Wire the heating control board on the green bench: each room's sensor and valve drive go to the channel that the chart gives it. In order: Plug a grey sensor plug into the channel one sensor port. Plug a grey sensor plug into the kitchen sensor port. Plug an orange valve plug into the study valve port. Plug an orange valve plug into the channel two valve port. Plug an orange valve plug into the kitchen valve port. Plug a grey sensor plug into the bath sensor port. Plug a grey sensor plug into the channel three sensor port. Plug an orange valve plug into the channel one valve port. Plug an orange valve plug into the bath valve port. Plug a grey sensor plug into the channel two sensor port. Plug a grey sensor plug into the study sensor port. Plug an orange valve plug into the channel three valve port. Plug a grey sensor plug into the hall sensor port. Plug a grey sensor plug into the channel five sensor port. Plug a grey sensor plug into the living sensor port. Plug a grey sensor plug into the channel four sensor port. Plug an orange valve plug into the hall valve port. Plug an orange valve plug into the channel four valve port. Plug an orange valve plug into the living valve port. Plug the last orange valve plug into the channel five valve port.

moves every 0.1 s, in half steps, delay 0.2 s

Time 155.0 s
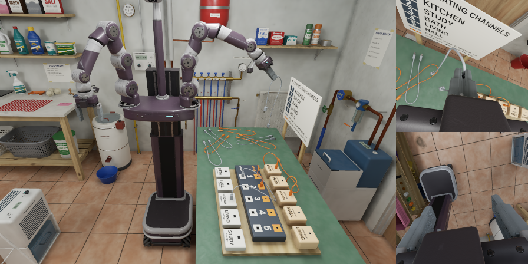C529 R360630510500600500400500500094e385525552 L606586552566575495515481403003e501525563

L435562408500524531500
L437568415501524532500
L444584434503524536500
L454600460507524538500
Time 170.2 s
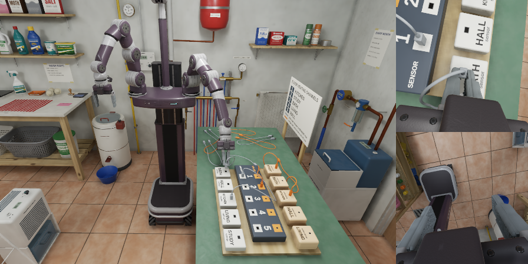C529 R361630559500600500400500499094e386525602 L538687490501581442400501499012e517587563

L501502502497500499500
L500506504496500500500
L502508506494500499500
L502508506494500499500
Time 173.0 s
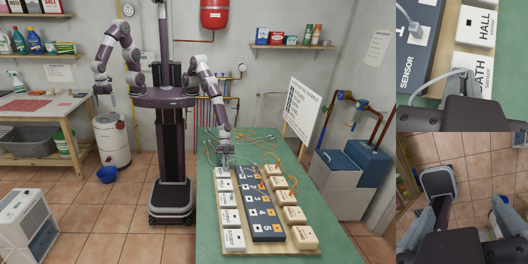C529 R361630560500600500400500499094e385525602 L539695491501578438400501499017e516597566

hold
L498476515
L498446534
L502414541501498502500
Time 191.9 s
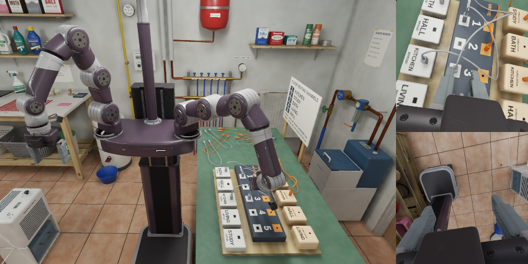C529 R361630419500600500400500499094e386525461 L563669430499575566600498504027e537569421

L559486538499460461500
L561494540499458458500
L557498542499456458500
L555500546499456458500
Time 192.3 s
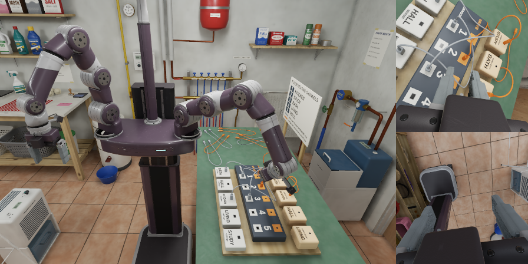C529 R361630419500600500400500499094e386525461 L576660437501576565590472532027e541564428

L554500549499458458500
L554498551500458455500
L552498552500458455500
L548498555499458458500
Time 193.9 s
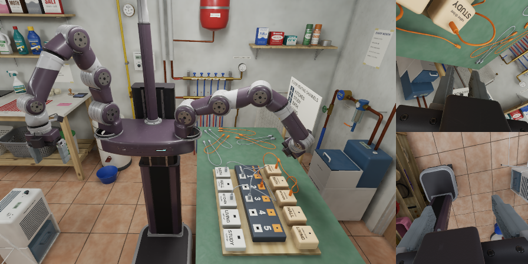C529 R361630419500600500400500499094e386525461 L615661486509572569440449561027e560572456

L518522578500460455500
L517544579500460455500
L515568576499462458500
L512584568500466462500
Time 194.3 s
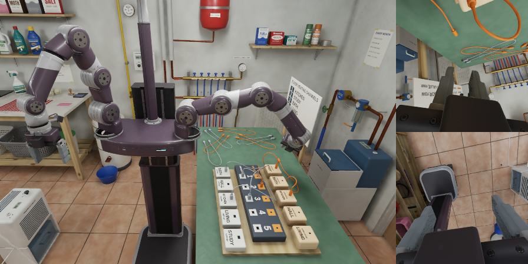C529 R361630419500600500400500499094e386525461 L620663500510570571414470541027e564576465

L510596557501474471500
L509600544501484478500
L508594531500492486500
L506578520
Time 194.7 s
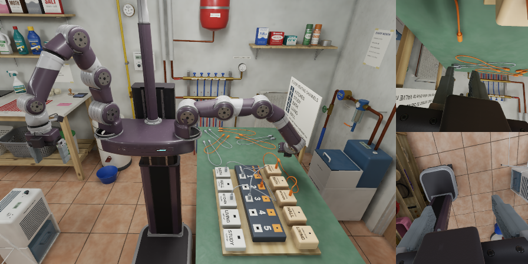C529 R361630419500600500400500499094e386525461 L624683515509567574401496516027e568593473

L503550512
L500522504
hold
hold
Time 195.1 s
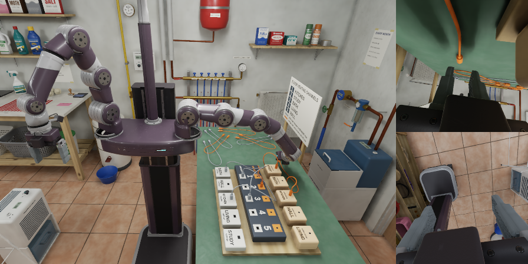C529 R361630419500600500400500499094e386525461 L625697519510567574401500513027e568611476

hold
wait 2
L499500498
hold
hold
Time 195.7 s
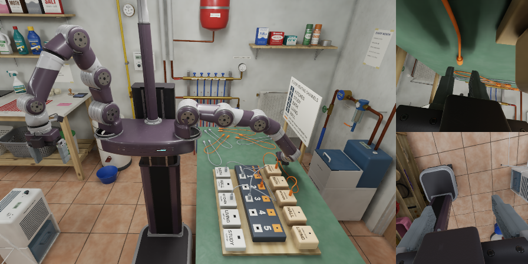C529 R361630419500600500400500499094e386525461 L625697519511567574401500514027e568612476

L499498503
L503504519502502499500
L508512535502504499500
L510518539502506499500
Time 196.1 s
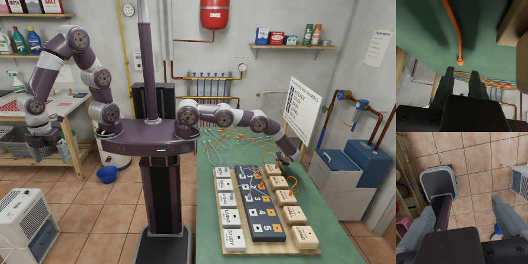C529 R361630419500600500400500499094e386525461 L625697519511567574401500514027e568612476

L508518531502506499500
L504518521
L501518513
L499516506
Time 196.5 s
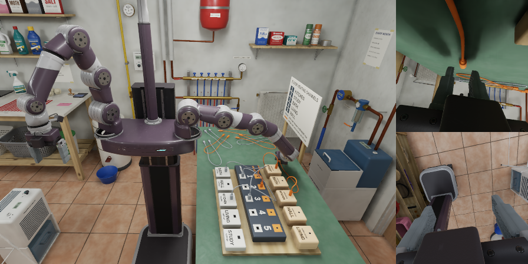C529 R361630420500600500400500499094e386525461 L627701526513566574402500517027e567619480

L499512503500502500493
hold
hold
hold
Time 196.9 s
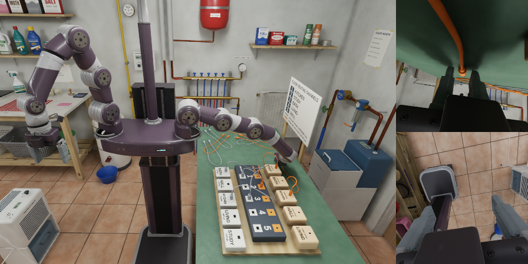C529 R361630419500600500400500499094e386525461 L628705528513566574402500518025e565625481

L497498499500500500480
hold
hold
hold
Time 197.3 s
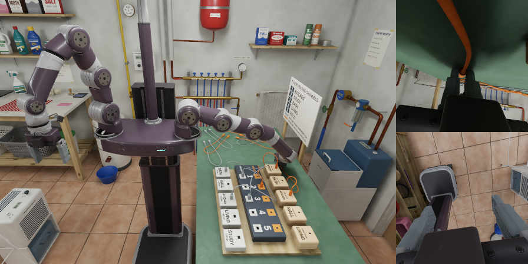C529 R361630419500600500400500499094e386525461 L628705528514566574402500518012e565625481

L497492499
L496462498
L495430496500502500500
L495424496502514506500
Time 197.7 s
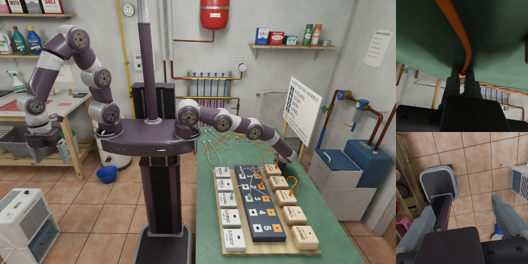C529 R361630419500600500400500499094e386525461 L628705528514566574402500518012e565625481

L495436496502530515500
L498448497505546523500
L500454496508556528500
L501456494510562531500
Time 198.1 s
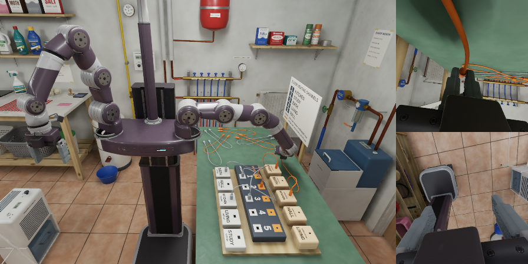C529 R361630419500600500400500499094e386525461 L628691527520566573405495530012e568604481

L501456494512564530500
L500456493514566529500
L500456493515566528500
Re500502500 L500456493516566525500e486438523
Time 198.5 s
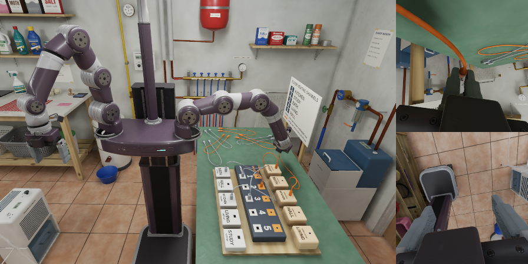C529 R361630419500600500400500499094e386525461 L628682526536566565430474566012e566588484

L498456489518566524500
L494460487521566522500
L491460486523566521500
L488460481524566520500
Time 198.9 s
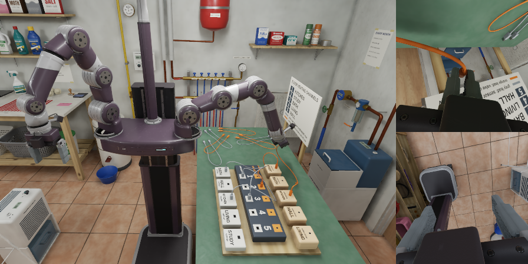C529 R361630419500600500400500500094e386525461 L628673524552568552475454585012e563575488

L483464477523566518500
L480470475524566516500
L477474474526566515500
L476478470528568511500
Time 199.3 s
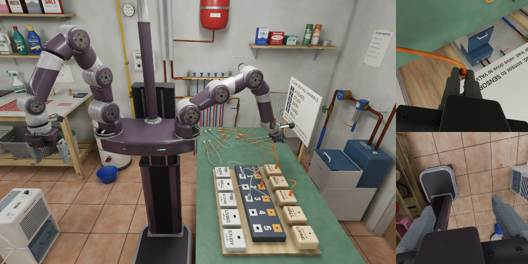C529 R361630420500600500400500499094e386525461 L626666521563568538518441578012e557565492

L473482468528568511500
L470488467529566508500
L469492465529566505500
L469496465528568504500
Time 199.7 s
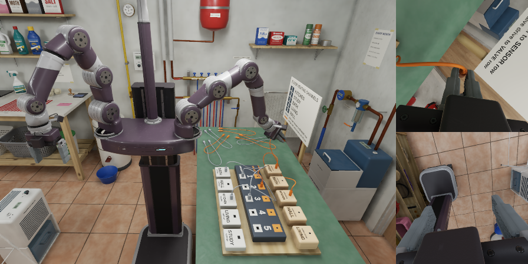C529 R361630420500600500400500499094e386525462 L621661515570570516559431541012e552558496

L469498465528568504500
L467498466529568501500
L466498465528568496500
L466498465527568495500
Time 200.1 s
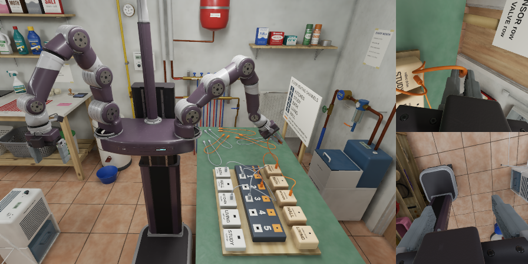C529 R361630420500600500400500499094e386525462 L614660508570571497571429493012e548555500

L466498465527568495500
L467498466528568492500
L465500467527568490500
L464500466526568488500
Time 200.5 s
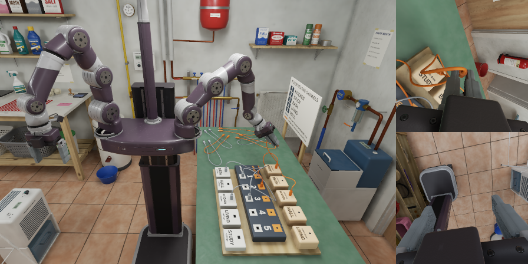C529 R361630420500600500400500499094e386525462 L607660500566572477553434446012e546554503

L464500466525568487500
L464502466524568485500
L465504467523568483500
L465506467522568482500
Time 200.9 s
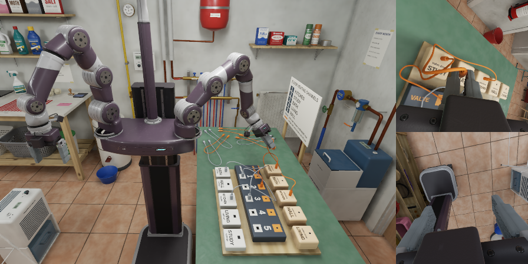C529 R361630420500600500400500499094e386525462 L599660493556573461513445417012e544554505

L466510469521568480500
L467516471519568478500
L469520473517568478500
L470522474517568478500
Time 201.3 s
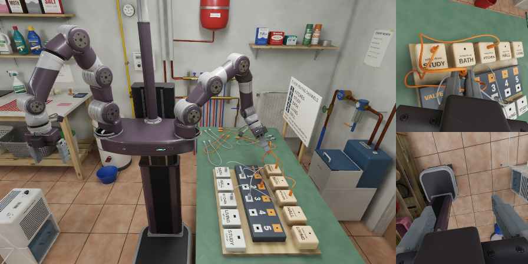C529 R361630420500600500400500499094e386525462 L591662487543574448463461415012e544555506

L469526477514566477500
L474528481512562478500
L480530487511556479500
L485528491509552480500
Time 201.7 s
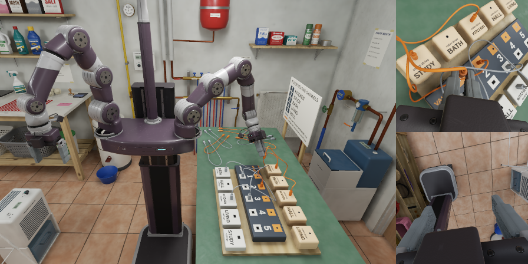C529 R361630420500600500400500499094e386525462 L585667482527574439421480442012e547560507

L487526491505546482500
L487526491503534486500
L489532493504524491500
L491546494
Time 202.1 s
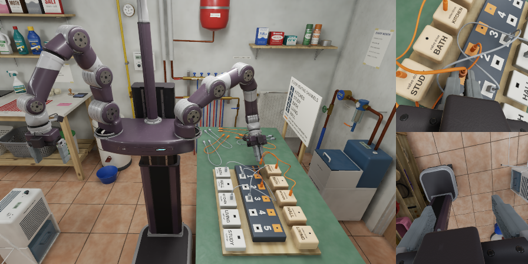C529 R361630420500600500400500499094e386525462 L582673480514575435404494472012e551566507

L490558492502504499500
L492540495
L496514498
hold
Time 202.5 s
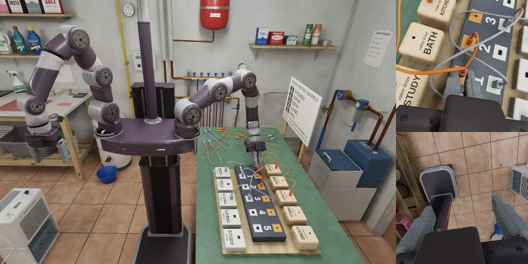C529 R361630420500600500400500499094e386525462 L580683478508575435401499487012e555574507

hold
hold
hold
hold
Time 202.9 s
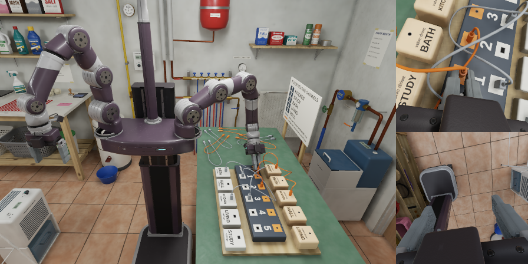C529 R361630420500600500400500499094e386525462 L579685478508576435401500487012e555576507

L500500500
L499504498499500498500
L499508498
L501510497501500497500
L501510497
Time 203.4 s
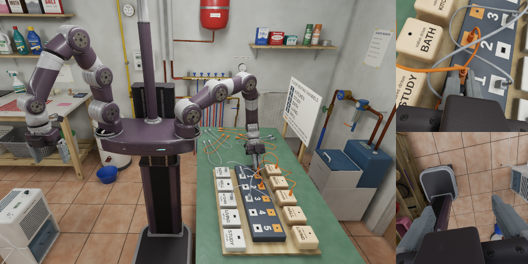C529 R361630420500600500400500499094e386525462 L580686478508575435401500487012e556576508

L499510498
L499508498
L499506498
L497508499
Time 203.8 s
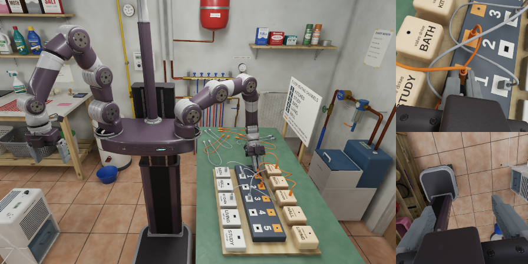C529 R361630420500600500400500499094e386525462 L580688478509575435401501487012e556579508

L497510499
L499510498
L500510500
L500512500
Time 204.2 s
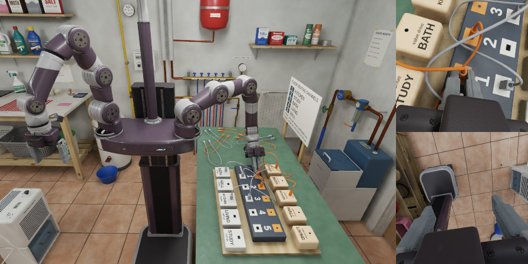C529 R361630420500600500400500499094e386525462 L580690478509575435401501487012e557580508

L500514500
L500514500
L500516500
L499516498
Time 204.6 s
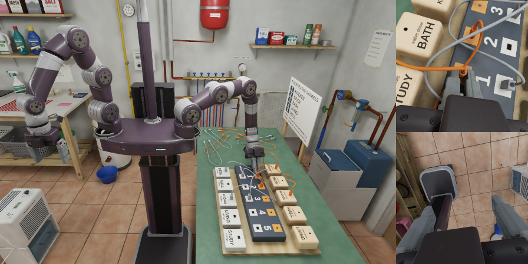C529 R361630420500600500400500499094e386525461 L580691478510574434401501487012e557582508

L502500499500500500500
L502500499503500501500
hold
hold
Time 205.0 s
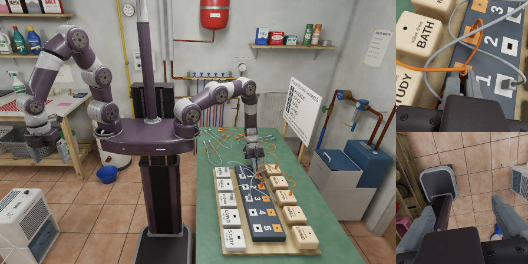C529 R361631420500600500400500499094e386525461 L580692478510574433401502487012e557583509

hold
hold
L500500500503500501500
L500500500507498503500
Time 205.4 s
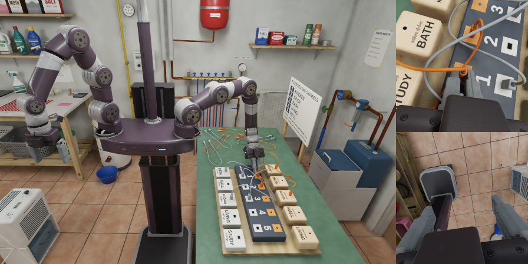C529 R361630420500600500400500499094e386525462 L580692478509575434401501487012e557582508

L501498497509498504500
L501500497
L500502500503500501500
L500504500
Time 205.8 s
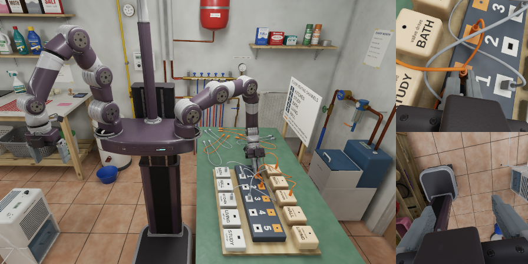C529 R361630419500600500400500499094e386525462 L580691478509577437401500487012e557581507

L500508500
L500512500
L500516500
L500520500
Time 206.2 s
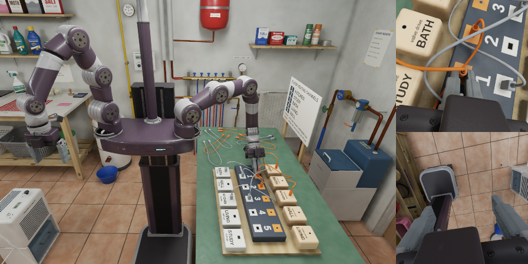C529 R361630420500600500400500499094e386525462 L580691478508577437401500487012e557581507

L502522499
L501522497
L502502499503500501500
hold
